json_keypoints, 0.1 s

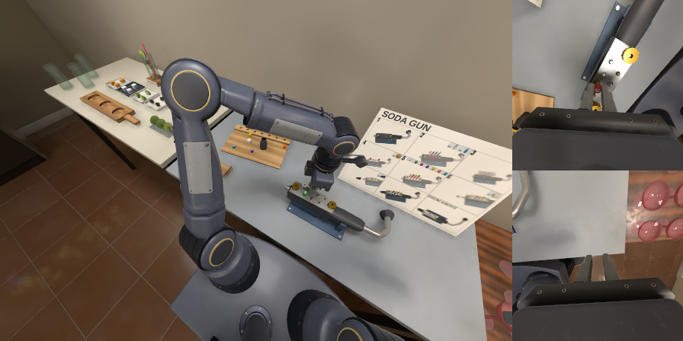R 267 -420 182, 0 0 -100, -1 -100 0, 20. L 374 34 129, 0 0 -100, -93 -38 0, 13. Base. Head 33 54. Camera 33 38 620, 49 31 -81, 54 -84 0
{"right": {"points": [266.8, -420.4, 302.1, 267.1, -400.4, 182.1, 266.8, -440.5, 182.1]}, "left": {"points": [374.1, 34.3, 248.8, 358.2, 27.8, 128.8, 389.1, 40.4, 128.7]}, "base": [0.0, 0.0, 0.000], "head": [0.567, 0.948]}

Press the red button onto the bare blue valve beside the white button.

{"right": {"points": [266.6, -420.6, 302.0, 267.0, -400.6, 182.0, 266.7, -440.8, 182.1]}, "left": {"points": [373.7, 33.8, 245.2, 363.8, 29.8, 125.2, 382.7, 37.5, 125.1]}, "base": [-0.2, 0.0, 0.000]}
